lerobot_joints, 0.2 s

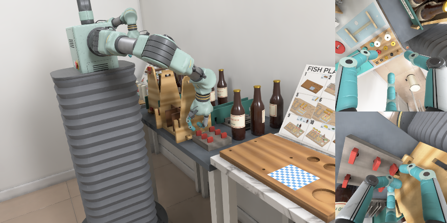R joints 75 80 -108 107 -104 62 95, 344 -415 68, 0 26 -97, 0 97 26, 31, tips 0 15 124, 24 14 147, -24 14 147. L joints 106 70 -85 129 -116 125 -72, 347 318 349, 0 -3 -100, 0 -100 3, 63, tips 0 39 147, 34 -20 147, -34 -20 147. Torso joints 492. Base. Camera -226 -1399 538, 38 87 -31, 90 -43 -11
{"right_j1.pos": 75.0, "right_j2.pos": 80.3, "right_j3.pos": -108.2, "right_j4.pos": 107.3, "right_j5.pos": -104.4, "right_j6.pos": 61.8, "right_j7.pos": 95.4, "right_grip.pos": 22, "right_thumb_x.pos": 0.0, "right_thumb_y.pos": 14.8, "right_thumb_z.pos": 124.5, "right_index_x.pos": 24.2, "right_index_y.pos": 14.1, "right_index_z.pos": 146.8, "right_middle_x.pos": -24.4, "right_middle_y.pos": 13.9, "right_middle_z.pos": 146.8, "left_j1.pos": 105.7, "left_j2.pos": 69.7, "left_j3.pos": -85.0, "left_j4.pos": 129.2, "left_j5.pos": -116.1, "left_j6.pos": 124.7, "left_j7.pos": -71.9, "left_grip.pos": 44, "left_thumb_x.pos": 0.0, "left_thumb_y.pos": 38.9, "left_thumb_z.pos": 146.6, "left_index_x.pos": 34.3, "left_index_y.pos": -19.8, "left_index_z.pos": 146.6, "left_middle_x.pos": -34.2, "left_middle_y.pos": -19.6, "left_middle_z.pos": 146.9, "t1.pos": 491.9, "forward.pos": 0.0, "left.pos": 0.0, "turn_left.pos": 0.0}

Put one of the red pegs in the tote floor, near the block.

{"right_j1.pos": 73.2, "right_j2.pos": 79.2, "right_j3.pos": -108.6, "right_j4.pos": 105.8, "right_j5.pos": -103.9, "right_j6.pos": 59.5, "right_j7.pos": 95.2, "right_grip.pos": 22, "right_thumb_x.pos": 0.0, "right_thumb_y.pos": 15.3, "right_thumb_z.pos": 124.2, "right_index_x.pos": 24.4, "right_index_y.pos": 14.1, "right_index_z.pos": 146.7, "right_middle_x.pos": -24.6, "right_middle_y.pos": 13.9, "right_middle_z.pos": 146.7, "left_j1.pos": 105.7, "left_j2.pos": 69.7, "left_j3.pos": -85.0, "left_j4.pos": 129.3, "left_j5.pos": -116.1, "left_j6.pos": 124.7, "left_j7.pos": -71.9, "left_grip.pos": 44, "left_thumb_x.pos": 0.0, "left_thumb_y.pos": 39.7, "left_thumb_z.pos": 146.3, "left_index_x.pos": 34.6, "left_index_y.pos": -20.4, "left_index_z.pos": 146.6, "left_middle_x.pos": -34.7, "left_middle_y.pos": -19.7, "left_middle_z.pos": 146.9, "t1.pos": 491.9, "forward.pos": 0.1, "left.pos": 0.0, "turn_left.pos": 0.0}
